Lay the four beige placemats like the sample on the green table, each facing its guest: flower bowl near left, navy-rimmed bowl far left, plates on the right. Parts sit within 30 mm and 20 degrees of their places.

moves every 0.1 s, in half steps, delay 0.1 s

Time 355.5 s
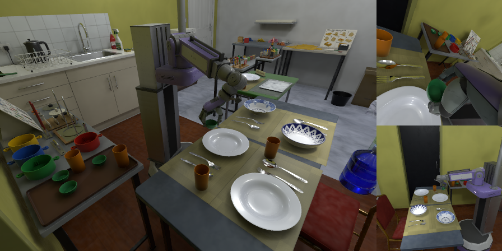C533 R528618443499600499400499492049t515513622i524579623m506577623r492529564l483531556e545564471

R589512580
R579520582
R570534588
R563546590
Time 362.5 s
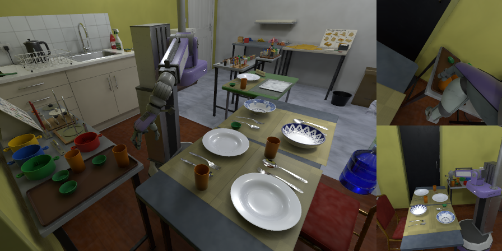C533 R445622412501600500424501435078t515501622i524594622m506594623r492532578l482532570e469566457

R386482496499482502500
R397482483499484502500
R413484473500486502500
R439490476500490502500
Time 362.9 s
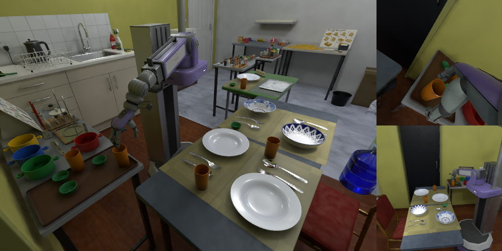C533 R425619410500600500433500426078t515501622i524594622m506594623r492532578l482532570e450564456

R463492482
R484494492498498500500
R495496497
hold
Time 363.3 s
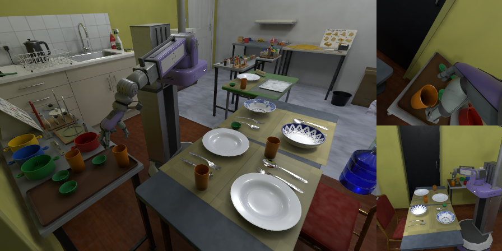C533 R419618408500600500434500424078t515501622i524594622m506594623r492532578l482532570e445564454

hold
R502500500
hold
R504500499
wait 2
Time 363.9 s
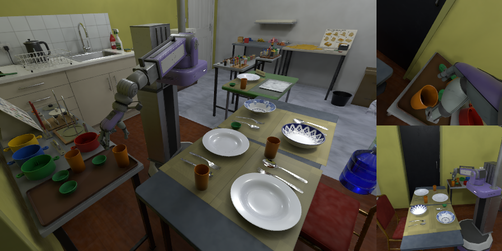C533 R420618407500600500434500425078t515501622i524594622m506594623r492532578l482532570e445564454

hold
R502508501
R503518503
R505536503
R505548503
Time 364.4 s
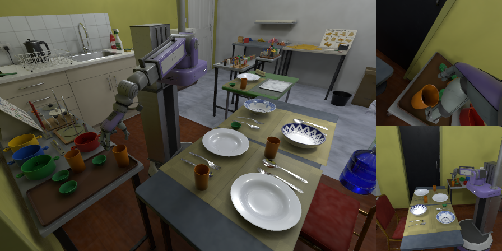C533 R420621408500600500434500425078t515501622i524594622m506594623r492532578l482532570e446567454

R505552503
R505548503
R502536501
R502522501
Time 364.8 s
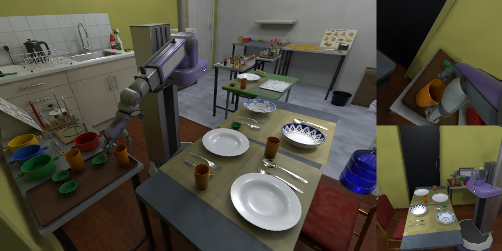C533 R421631408500600500434500425078t515501622i524594622m506594623r492532578l482532570e446575454

R500508500
hold
hold
R502498501t500503500i500497500m500496500
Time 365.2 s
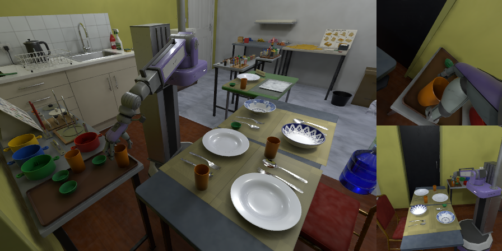C533 R420633408500600500434500425078t515501622i524594622m506594623r492532578l482532570e446576454

Rt500505500i500495501m500494500
hold
Rt500504500i500495500m500495500
Rt500503500i500494500m500495500
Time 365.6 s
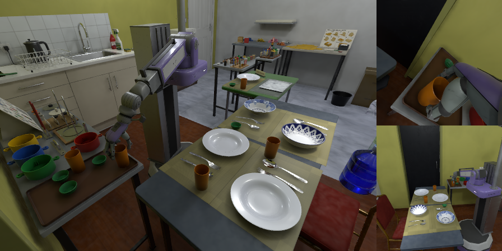C533 R421633408500600500434500425068t515506622i524589623m506589623r492532578l482532570e446576454

Rt500503500i500495500m500495500
Rt500503500i500494500m500495500
Rt500503500i500494500m500495500
Rt500503500i500494500m500495500
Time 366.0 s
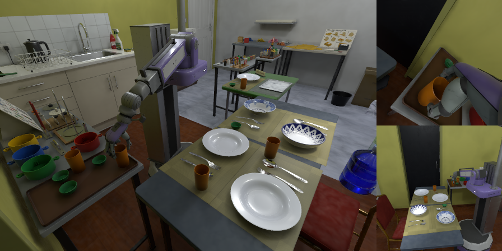C533 R421633408500600500434500425058t515510622i524582623m506583623r492532578l482532570e446576454

Rt500503500i500494500m500495500
Rt500499500i500499500m500495500
Rt500504500i500499500m500499500
Rt500512499i499495500m500496499r500499496l501500498
Rt501519497i499492499m500493498l502499496
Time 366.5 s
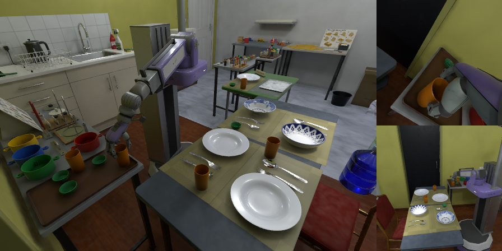C533 R421633408500600500434500425053t515510622i524578623m506579623r492532578l482532570e446576454

R502494500t501519497i499490499m500491498r500499496
R500486500t501520496i499488499m500489498r500499496l502499496
R500470500r500499496l501499496
R500450502r500499496l501499496
